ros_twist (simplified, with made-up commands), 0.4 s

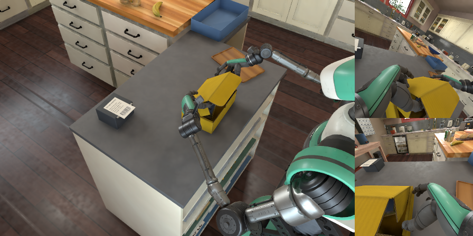R 552 -233 943, 3 65 -76, 99 -13 -7, 79, tips 16 0 124, 24 94 125, 6 94 125, -10 40 66, -22 39 60. L 542 -25 1009, -15 -91 -38, -99 16 0, 45, tips 15 -5 125, 15 -88 126, 6 -43 74, -10 -40 66, -22 -39 59. Base. Camera 125 715 1871, 39 -52 -76, -81 -59 0

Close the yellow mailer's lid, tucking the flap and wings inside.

right_twist: {linear: {x: -0.009, y: 0.013, z: 0.036}, angular: {x: -0.12, y: 0.00, z: 0.16}}
right_gripper: {position: 0.068}
right_thumb: {thumb_x: -0.002, thumb_y: -0.006, thumb_z: -0.001}
right_index: {index_x: 0.000, index_y: 0.000, index_z: 0.000}
right_middle: {middle_x: 0.000, middle_y: 0.000, middle_z: 0.000}
right_ring: {ring_x: 0.000, ring_y: 0.000, ring_z: 0.000}
right_little: {little_x: 0.000, little_y: 0.000, little_z: 0.000}
left_twist: {linear: {x: -0.085, y: 0.094, z: -0.001}, angular: {x: 0.04, y: -0.02, z: 0.10}}
left_gripper: {position: 0.046}
left_thumb: {thumb_x: 0.000, thumb_y: 0.000, thumb_z: 0.000}
left_index: {index_x: 0.000, index_y: 0.000, index_z: 0.000}
left_middle: {middle_x: 0.000, middle_y: 0.000, middle_z: 0.000}
left_ring: {ring_x: 0.000, ring_y: 0.000, ring_z: 0.000}
left_little: {little_x: 0.000, little_y: 0.000, little_z: 0.000}
cmd_vel: {linear: {x: 0.000, y: 0.000}, angular: {z: 0.000}}
